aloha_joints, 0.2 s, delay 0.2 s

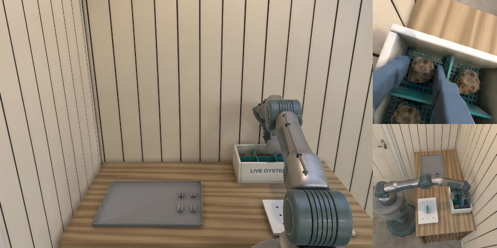R joints -18 68 44 -27 69 -82, 787 134 72, 15 -40 -91, -94 -34 0, 48. Torso joints 216. Base. Camera -646 42 755, 87 35 -35, 37 -93 -2
[-0.312, 1.190, 0.772, -0.471, 1.198, -1.429, 0.54, 0.216, 0.000, 0.000, 0.000]

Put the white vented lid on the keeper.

[-0.311, 1.165, 0.772, -0.467, 1.220, -1.441, 0.54, 0.216, 0.000, 0.000, 0.000]
